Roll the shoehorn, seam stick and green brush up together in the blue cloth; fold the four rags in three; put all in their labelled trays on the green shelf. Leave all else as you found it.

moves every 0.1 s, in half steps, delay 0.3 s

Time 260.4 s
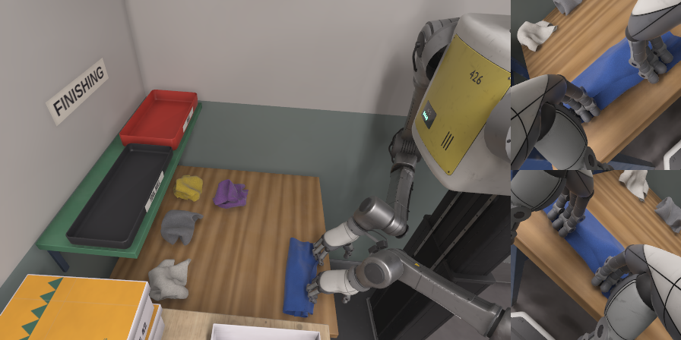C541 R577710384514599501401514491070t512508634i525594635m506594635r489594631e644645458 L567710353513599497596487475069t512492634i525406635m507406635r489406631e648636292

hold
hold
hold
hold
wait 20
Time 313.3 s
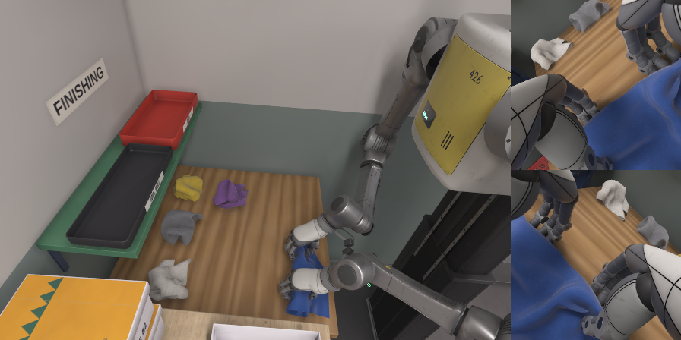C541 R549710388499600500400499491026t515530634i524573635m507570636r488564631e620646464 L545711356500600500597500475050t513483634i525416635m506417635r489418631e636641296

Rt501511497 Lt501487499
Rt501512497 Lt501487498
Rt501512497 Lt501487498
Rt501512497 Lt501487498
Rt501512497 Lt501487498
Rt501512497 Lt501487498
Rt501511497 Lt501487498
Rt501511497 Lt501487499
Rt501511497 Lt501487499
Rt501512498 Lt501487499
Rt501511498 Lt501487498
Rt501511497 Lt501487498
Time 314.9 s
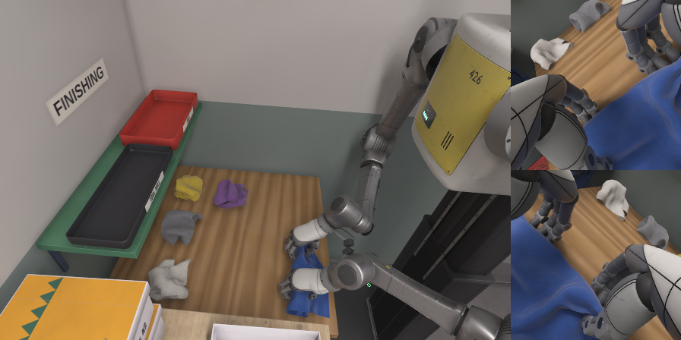C541 R549710388499600500400499491026t515530634i524573635m507570636r488564631e620646464 L545711356500600500597500475050t513483634i525416635m506417635r489418631e636641296

Rt501511498 Lt501487499
Rt501511498 Lt501487499
Rt501511498 Lt501487499
Rt501511497 Lt501487498m500504499
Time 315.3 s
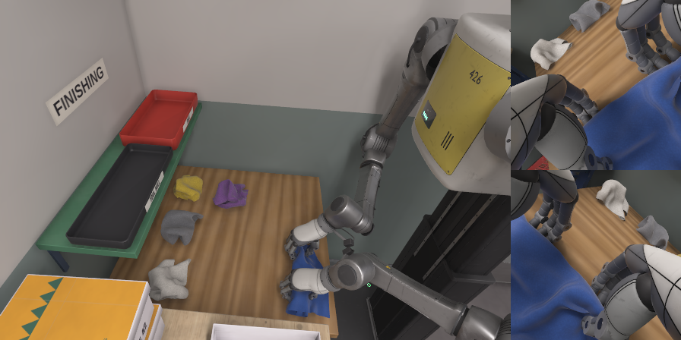C541 R549710388499600500400499491026t515530633i524573635m507570636r488564631e620646464 L545711356500600500597500475050t513483634i525416635m506417635r489418631e636641296

Rt501511497 Lt501487498
Rt501511497 Lt501487498
Rt501511497 Lt501487498
R504504501t501511497 L500498500t501487498
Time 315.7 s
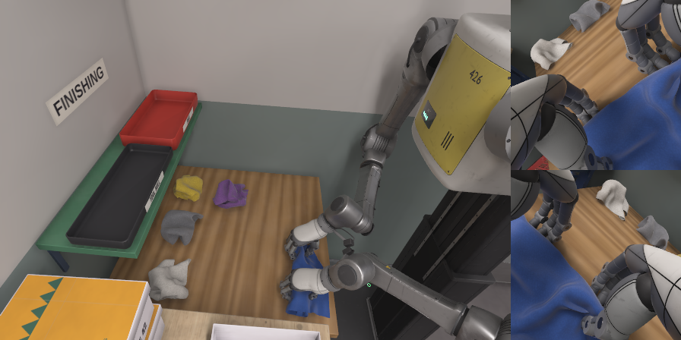C541 R549710388499600500400499491025t515530634i524573635m507570636r488564631e620646464 L545711356500600500597500475050t513483634i525416635m506417635r489418631e636641296

R504500501t501511498 L500494500t501487498
R503496500t501511498 L502490501t501487499
R502492501t501511498 L502488501t501487499
R502488501t501511497i500492498 L503488500t501487499
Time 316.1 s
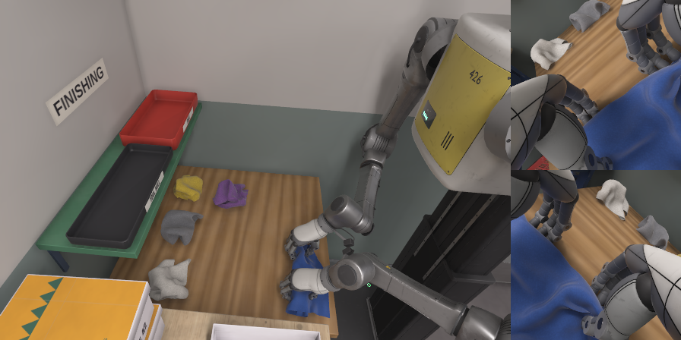C541 R549710388499600500400499491025t515530634i524573635m507570636r488564631e620646464 L545711356500600500597500475050t513483634i525416635m506417635r489418631e636641296

R503486500t501511497m500494498 L502486501t501487498
R503486500t500507498 L502486501t501487498
R500486500t500506499i500497500r500499500 L502488501t501487498
R500490500t500505499 L503490500t501487498
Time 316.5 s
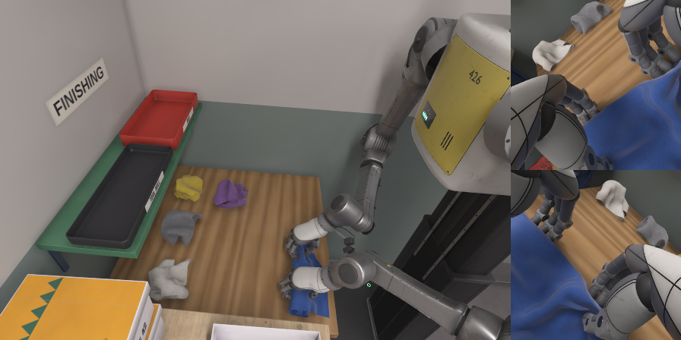C541 R549709388499600500400499491019t516533633i524570635m507568635r488564631e620646465 L545709356500600500597500475051t513483634i525416636m506417635r489419631e636641296

Rt500501500i500499500 Lt501487498
Rr500498500 Lt501487498
Lt501487499
R502498501t500502500i500499500 Lt501487499
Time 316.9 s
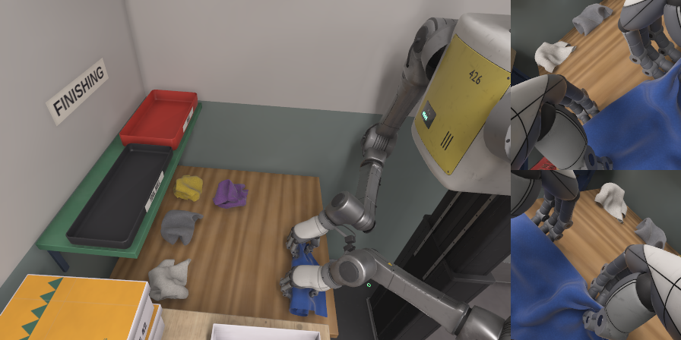C541 R549707388499600500400499491014t516536633i524568635m507564634r488564631e620646465 L545707356500600500597500475051t513483634i525416636m506417635r489419631e636640295

Rt500502500 Lt501487498
R500496500500500503500 L502496501500500503500t501487498
R496490502501500508500i500499500 L496490502500500510500t501487498
R493484502500500516500 L494484501502500517500t501487498
R492484501501500518500t500503500e502500507 L493482499501502518500t501487498
